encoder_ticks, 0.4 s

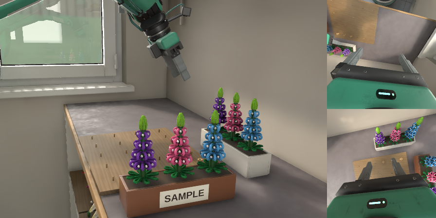R joints 114 42 -113 101 -101 65 64, 698 -224 243, 50 -2 -86, -3 -100 1, 60. L joints 118 18 -91 72 -67 105 -123, 626 62 431, 0 0 -100, 0 100 0, 110. Torso joints 601. Base. Camera 315 -996 358, 38 89 -25, 92 -39 2
3347,2524,760,3194,895,2791,2775,60,3389,2249,1009,2870,1290,3237,652,110,601,0,0,2048

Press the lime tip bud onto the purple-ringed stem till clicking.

done
